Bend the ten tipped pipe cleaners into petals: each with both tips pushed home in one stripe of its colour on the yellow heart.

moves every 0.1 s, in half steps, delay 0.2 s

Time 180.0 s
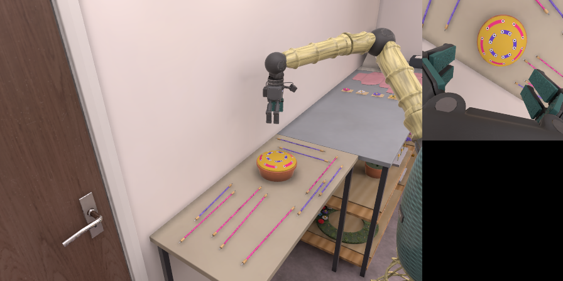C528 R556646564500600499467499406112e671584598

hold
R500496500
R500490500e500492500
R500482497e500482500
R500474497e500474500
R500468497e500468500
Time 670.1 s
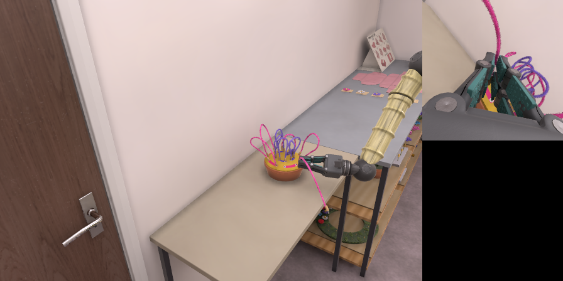C528 R578681527404492526526447581007e701600562

hold
R476502507
R455504515
R448508519
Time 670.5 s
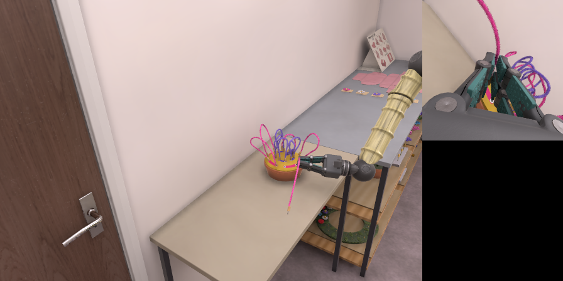C528 R577681527404493526526447581007e700601562

R454510519
R469510514
R486510509
R496508504
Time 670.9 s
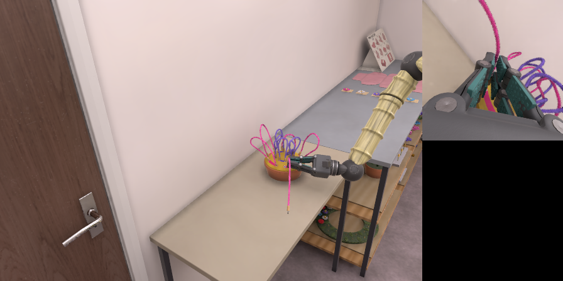C528 R566683532404492526526447581007e692601561

R500504503
R500506503
R501508504
R501510504
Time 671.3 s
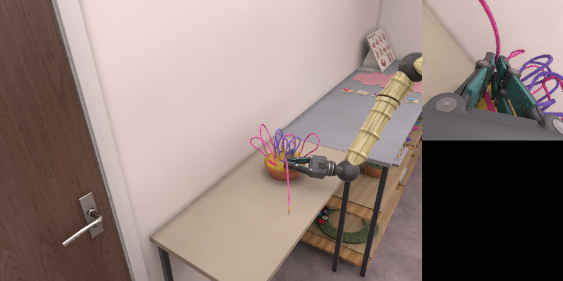C528 R565685533404492526526447581007e691602561

R499514507499502499500
hold
R499508504
hold
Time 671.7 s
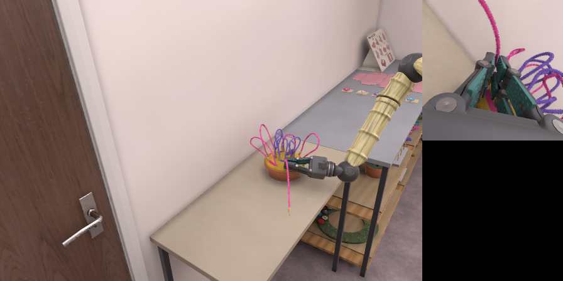C528 R566686533404492526527447580007e691603561

hold
R500514508499500496500
R502522513497502494500
R502526516497504494500
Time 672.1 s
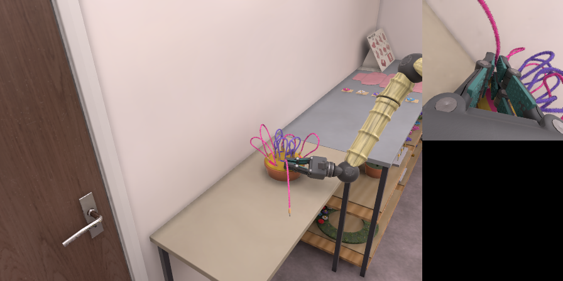C528 R566686533404492526526447580007e691603561

R502530518499504493500
R502524513497502494500
hold
hold
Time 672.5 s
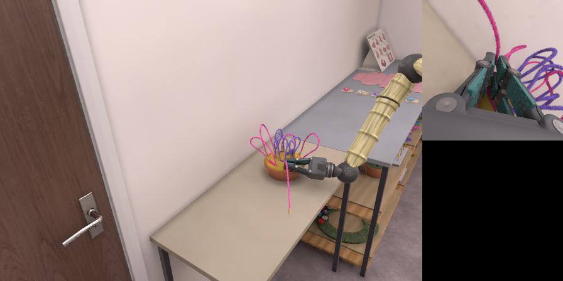C528 R566687534404493527526447580007e690603561

hold
hold
hold
hold
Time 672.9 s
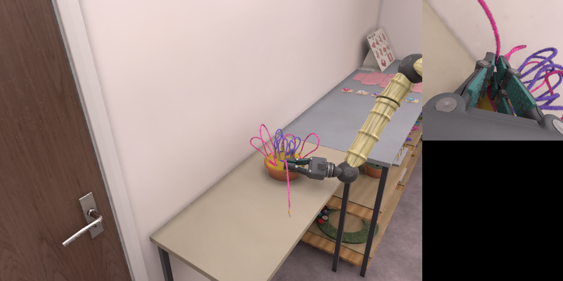C528 R566687534404493527526447580007e690603561

hold
hold
hold
hold
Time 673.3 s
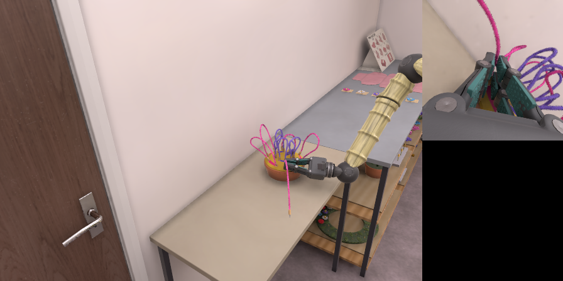C528 R566687534404493527526447580007e690603561

hold
hold
hold
R501512507
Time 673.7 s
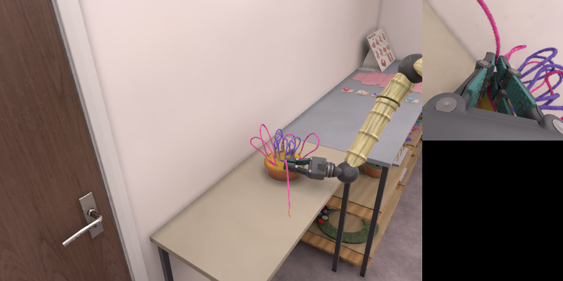C528 R566687534404493527526447580007e691603561

R500502500497502494529
R501500499497502494500
R501500499
hold
R503498497
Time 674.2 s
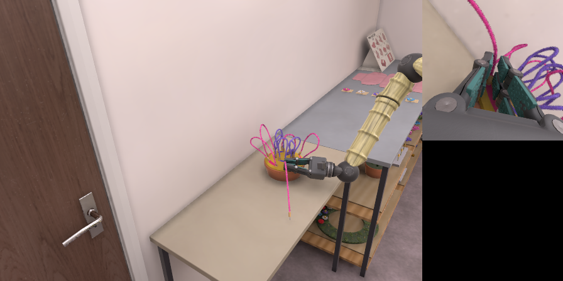C528 R566687534404496528526447581033e691602561

R518502493501502496500e516500501
R537502488504502493510e528498503
R548498480510504484500
R548496471515506473521
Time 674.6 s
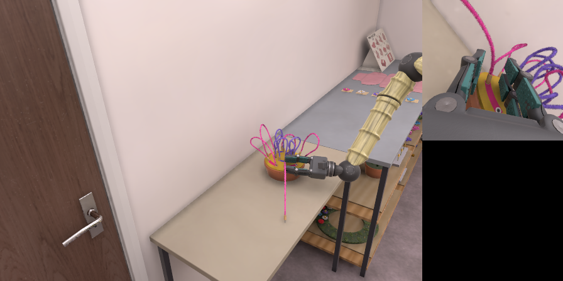C528 R570688533404498529525445580039e695602562

R535490459522508457500
R523484447526508445500
R509476439528504440500
R498472434528500437500
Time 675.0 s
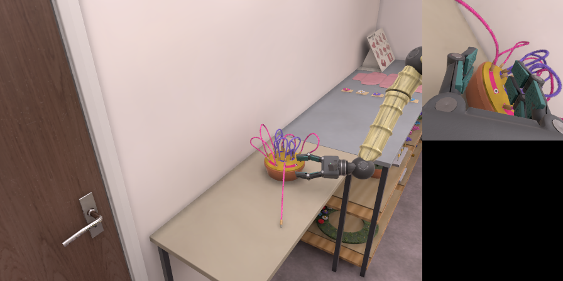C528 R578686526408518534513431571060e696591563

R489472431526498436500
R485470429523496436500
R484472431520492436500
R484476434518490436500
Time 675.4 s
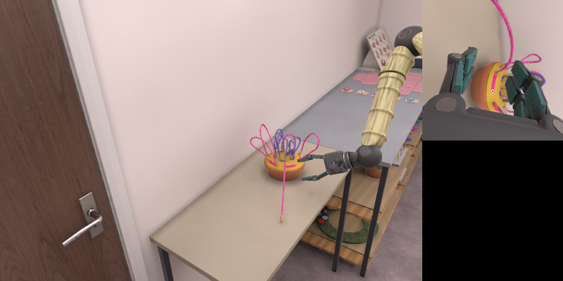C528 R577680511424550540477421556060e671567557

R480486438515488439500e386406428
R474496441511484438500e409444436
R470506442508482435500e410458435
R465514441505478435500e399456418
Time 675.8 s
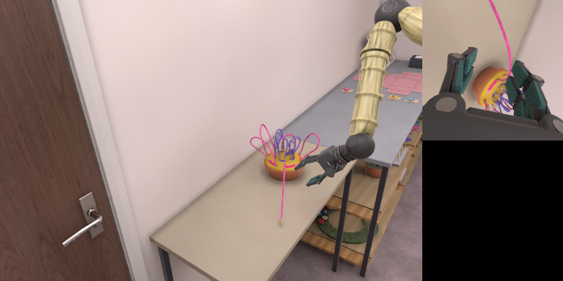C528 R574676498450575542438434543060e647546543

R460520438499476435500e394460408
R457520438495476436500e403480413
R461522440492476442500e413500420
R467520448492480453500e427512434
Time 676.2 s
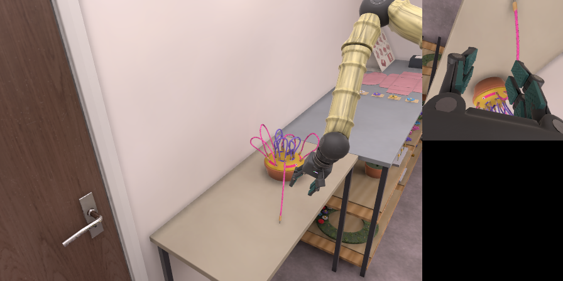C528 R566679485484591538408472529060e625539525

R471516458494486466500e447522457
R480512469494492480500e469526478
R488508480496494490500
hold
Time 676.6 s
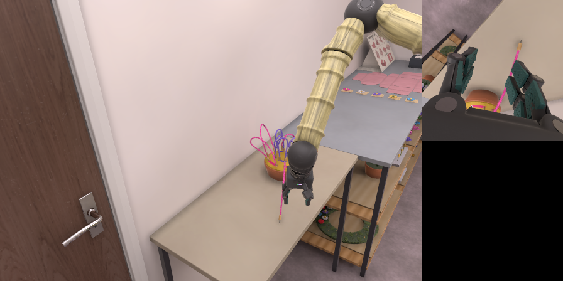C528 R558684474510594532401504517060e612544514

R499500499500500500500
hold
hold
hold
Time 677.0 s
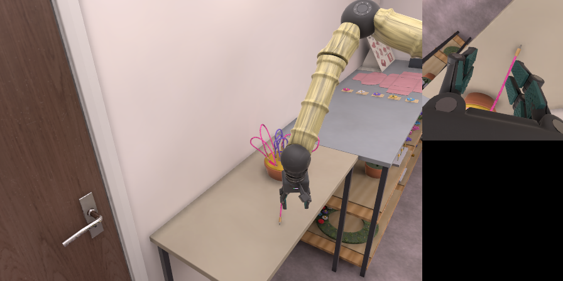C528 R557684473512594531401507515060e611545514

hold
hold
hold
hold
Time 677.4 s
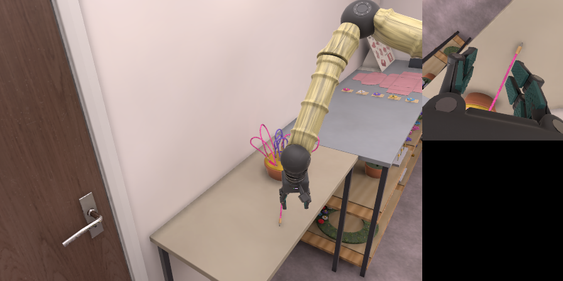C528 R557684473512594531401507515060e611545514

hold
hold
hold
hold
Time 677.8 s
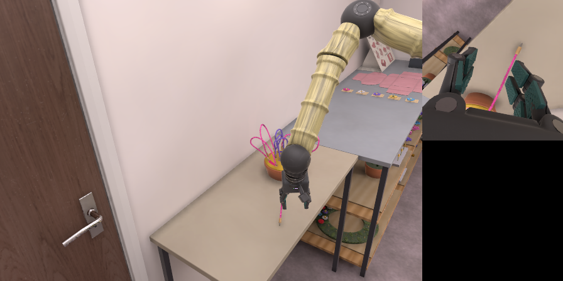C528 R557684473512594531401507515060e611545514

hold
hold
hold
hold
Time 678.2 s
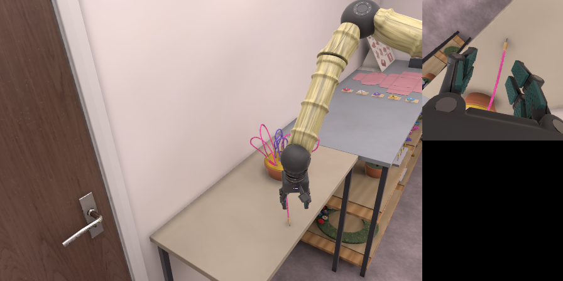C528 R557684473512594531401507515060e611545514

hold
hold
hold
hold
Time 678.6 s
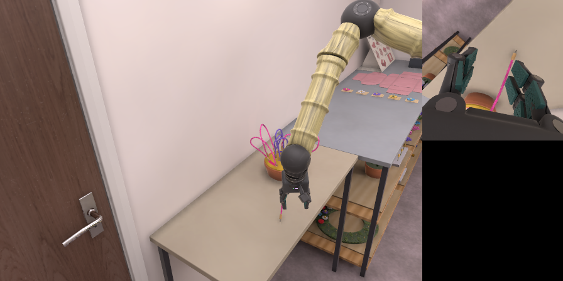C528 R557684473512594531401507515060e611545514

hold
hold
hold
hold
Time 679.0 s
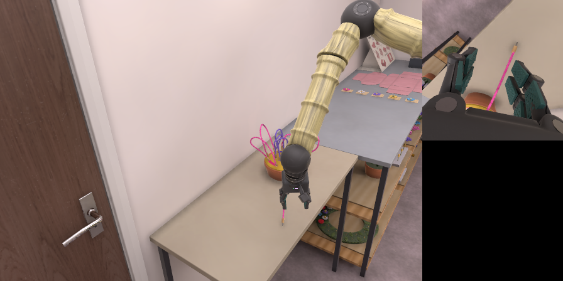C528 R557684473512594531401507515060e611545514

hold
hold
hold
hold
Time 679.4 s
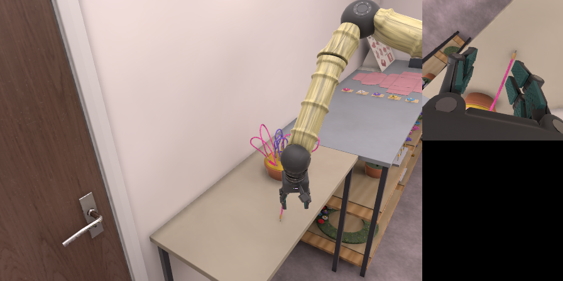C528 R557684473512594531401507515060e611545514

hold
hold
hold
hold
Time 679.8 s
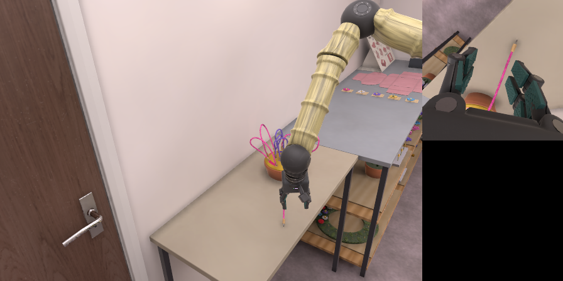C528 R557684473512594531401507515060e611545514

hold
hold
hold
hold
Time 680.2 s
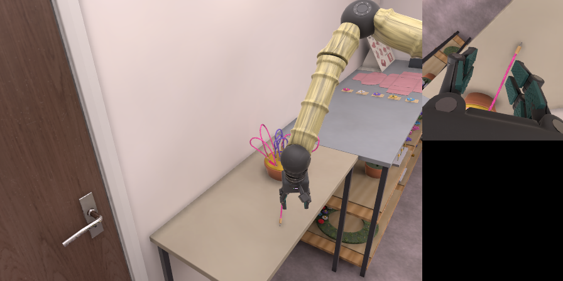C528 R557684473512594531401507515060e611545514

hold
hold
hold
hold
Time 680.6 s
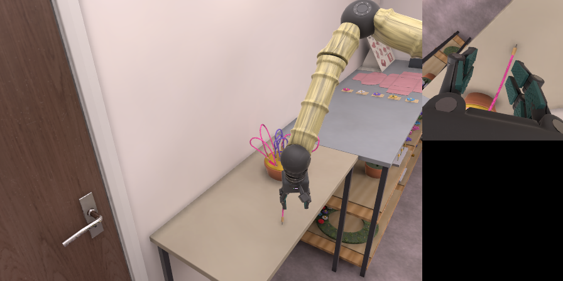C528 R557684473512594531401507515060e611545514

hold
hold
hold
hold
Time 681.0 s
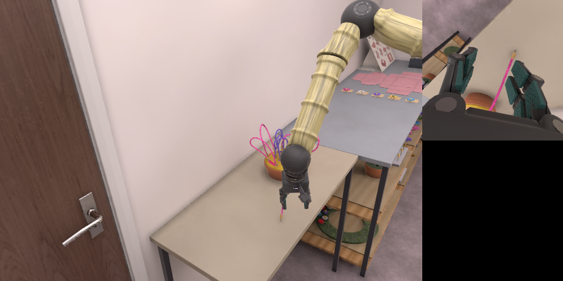C528 R557684473512594531401507515060e611545514

hold
hold
hold
hold
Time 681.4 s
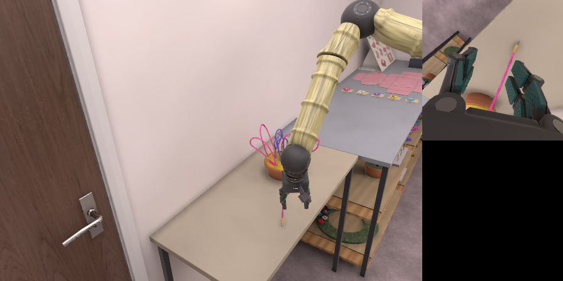C528 R557684473512594531401507515060e611545514

hold
hold
hold
hold
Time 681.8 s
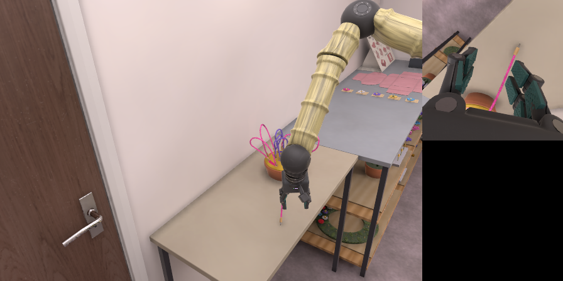C528 R557684473512594531401507515060e611545514

hold
hold
hold
hold
